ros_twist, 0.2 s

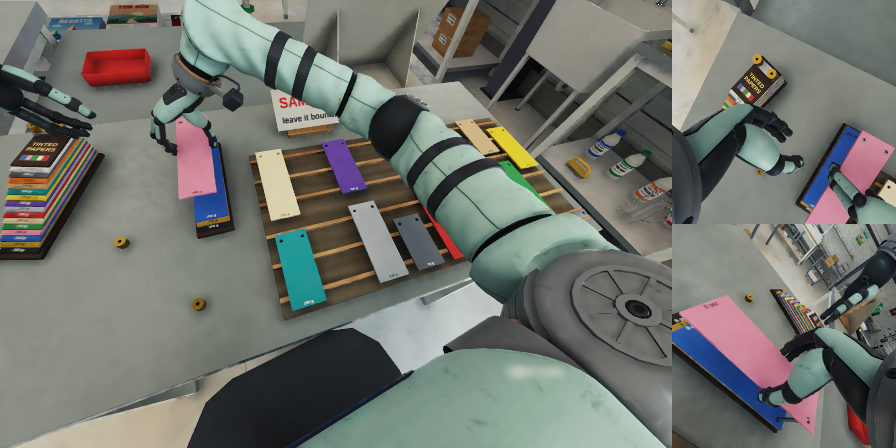R 591 33 86, 3 0 -100, 10 99 1, 53, tips 14 5 104, 18 70 105, 4 71 106. L 621 161 148, -18 -70 -69, -33 -62 72, 30, tips 13 -18 104, 20 -60 106, 5 -61 105. Base. Head -26 49. Camera 172 -33 425, 42 -29 -86, -42 -90 9

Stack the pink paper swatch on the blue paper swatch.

right_twist: {linear: {x: 0.000, y: 0.000, z: -0.017}, angular: {x: 0.00, y: 0.00, z: 0.00}}
right_gripper: {position: 0.039}
right_thumb: {thumb_x: 0.000, thumb_y: 0.000, thumb_z: 0.000}
right_index: {index_x: 0.000, index_y: 0.000, index_z: 0.000}
right_middle: {middle_x: 0.000, middle_y: 0.000, middle_z: 0.000}
left_twist: {linear: {x: 0.000, y: 0.000, z: 0.000}, angular: {x: 0.00, y: 0.00, z: 0.00}}
left_gripper: {position: 0.030}
left_thumb: {thumb_x: 0.000, thumb_y: 0.000, thumb_z: 0.000}
left_index: {index_x: 0.000, index_y: 0.000, index_z: 0.000}
left_middle: {middle_x: 0.000, middle_y: 0.000, middle_z: 0.000}
cmd_vel: {linear: {x: 0.000, y: 0.000}, angular: {z: 0.00}}
head: {pan: 0.00, tilt: 0.00}
